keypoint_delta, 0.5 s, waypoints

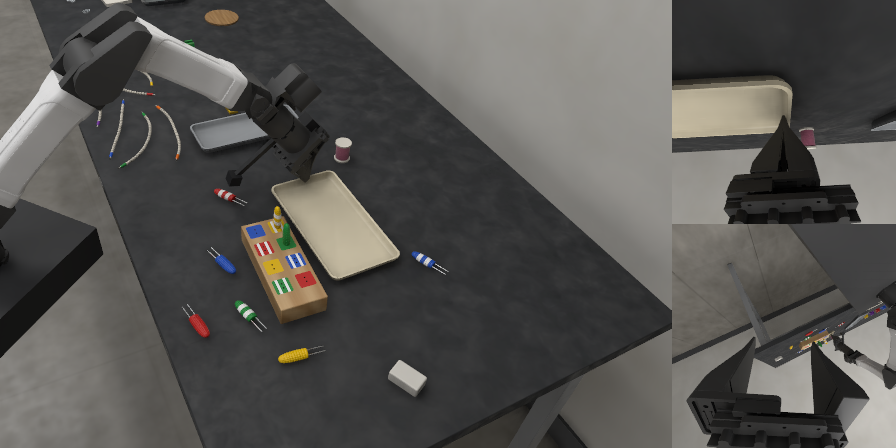R -458 651 201, 46 69 56, -28 -49 83, 75. L -2 759 922, 53 79 32, -53 1 85, 0. Camera 780, 5 69 72, 100 -8 0

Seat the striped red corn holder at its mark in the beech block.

R500500500 L497496507496501502497501502
